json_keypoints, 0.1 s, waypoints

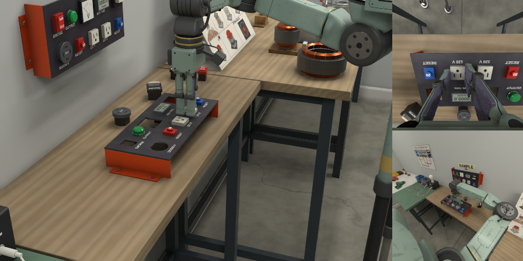R 544 336 68, 0 1 -100, -17 99 1, 30. Camera -55 1325 578, 45 -77 -45, -86 -51 0
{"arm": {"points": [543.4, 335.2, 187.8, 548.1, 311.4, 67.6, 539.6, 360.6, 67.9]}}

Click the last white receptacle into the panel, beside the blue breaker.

{"arm": {"points": [543.9, 335.7, 172.8, 547.1, 317.3, 52.7, 540.6, 354.8, 52.8]}}
